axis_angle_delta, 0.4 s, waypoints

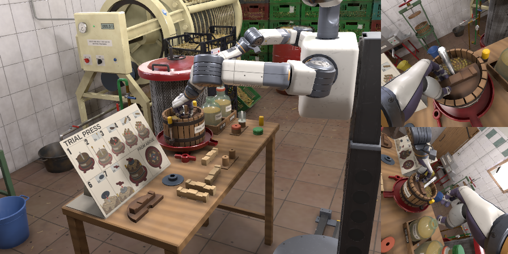R 508 -214 1088, 34 0 -94, 76 59 28, 32, tips 15 23 125, 24 70 125, 7 70 125, -10 40 66, -22 39 59. L 623 -14 948, -1 -27 -96, -99 12 -2, 20, tips 15 -29 124, 24 -64 126, 6 -64 125, -10 -43 56, -22 -42 51. Base. Camera 25 1417 1530, 35 -86 -38, -93 -35 -7

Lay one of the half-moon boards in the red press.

right position: 0.0 0.0 0.0; gripper: 3.2; thumb: 0.0 0.0 0.0; index: 0.0 0.0 0.0; middle: 0.0 0.0 0.0; ring: 0.0 0.0 0.0; little: 0.1 0.0 -0.1
left position: -0.1 0.0 0.1; rotation: -0.96 -0.21 0.21 0.1; gripper: 3.3; thumb: 0.0 0.7 0.0; index: -0.1 -0.6 0.0; middle: 0.0 -0.6 0.0; ring: 0.0 0.1 0.4; little: 0.1 0.3 0.2
base: 0.0 0.0 0.0
